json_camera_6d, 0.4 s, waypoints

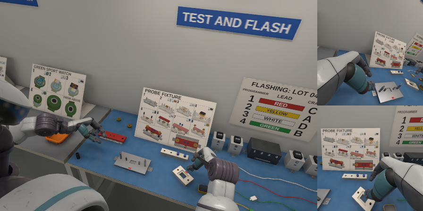R 157 270 911, -48 51 71, 51 -49 71, 18, tips 21 31 154, 23 85 155, 9 55 93. L -293 162 988, 72 67 17, -33 54 -77, 8, tips 21 -38 154, 23 -78 155, 9 -54 93. Camera 858, 4 -80 -59
{"right": {"position": [0.157, 0.270, 0.911], "rotation": [-0.710, -0.704, 0.024, 0.511, -0.491, 0.705], "gripper": 0.018, "thumb": [0.021, 0.031, 0.154], "index": [0.023, 0.085, 0.155], "middle": [0.009, 0.055, 0.093]}, "left": {"position": [-0.293, 0.162, 0.988], "rotation": [0.608, -0.504, -0.613, -0.328, 0.544, -0.772], "gripper": 0.008, "thumb": [0.021, -0.038, 0.154], "index": [0.023, -0.078, 0.155], "middle": [0.009, -0.054, 0.093]}}

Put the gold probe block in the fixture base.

{"right": {"position": [0.320, 0.312, 0.893], "rotation": [-0.677, -0.726, 0.123, 0.601, -0.448, 0.662], "gripper": 0.018, "thumb": [0.021, 0.031, 0.154], "index": [0.022, 0.084, 0.155], "middle": [0.009, 0.055, 0.092]}, "left": {"position": [-0.293, 0.162, 0.988], "rotation": [0.608, -0.503, -0.614, -0.328, 0.545, -0.772], "gripper": 0.007, "thumb": [0.021, -0.038, 0.153], "index": [0.023, -0.078, 0.155], "middle": [0.009, -0.054, 0.092]}}
